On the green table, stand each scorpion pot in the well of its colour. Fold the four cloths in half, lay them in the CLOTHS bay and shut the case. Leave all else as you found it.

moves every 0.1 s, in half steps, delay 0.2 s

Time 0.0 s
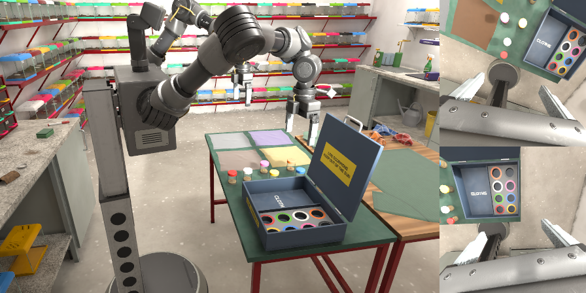C525 R562594466500600500536500407110e510514431 L522591558500600500536500407110e464500590

hold
L500506502
L497518503500498500495
L497536505500494500500
L494554509500492500495
L493576513500488500500
L490592514500486500495
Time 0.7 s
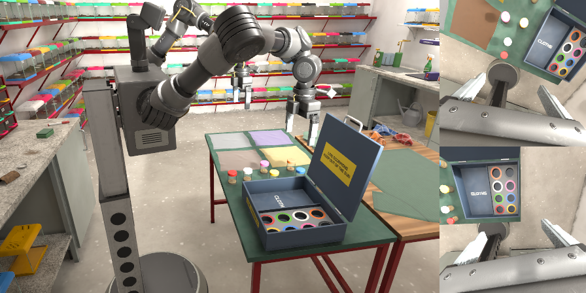C525 R562594466500600500536500407110e510514431 L521598558500600500539500408100e466502592

L490602516500484500500e551552529
L490608516500484500495e560566539
L490608516500484500500e560572539
L488608518500484500495e559580537
L488608518500484498500e554584534
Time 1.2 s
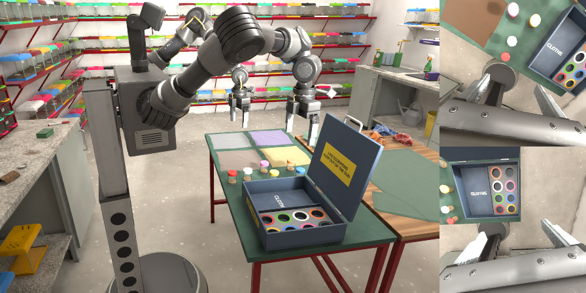C525 R562594466500600500536500407110e510514431 L519623562499600500551500414090e479516599

L488608516500484498495e551594535
L488610516500484498500
L490608516500484500495e540598528
L490608516500484500500e536600523
L488608516500484500500e530602522
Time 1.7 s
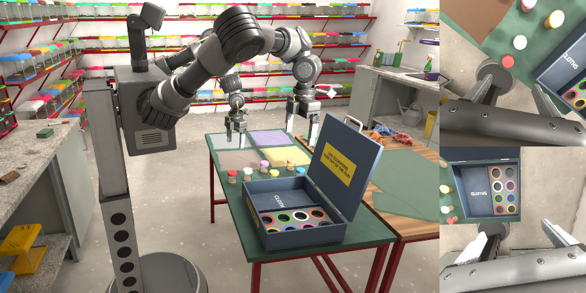C525 R562594466500600500536500407110e510514431 L516650566500600500563500422075e492539607

L488602514500486498500e522598518
L493592511500490498497e517592516
L496580507500492500500e512582511
L497572503e508566502
L498564501e504562499
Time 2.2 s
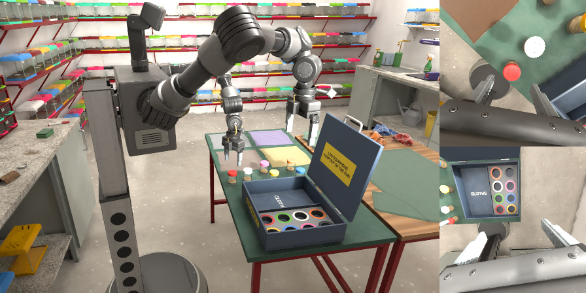C525 R562594466500600500536500407110e511513431 L514675569500600500571500429072e497563611

L498558500500500498500e503562505
Re498500501 L500546500e500554508
L500538502
L500522500
hold
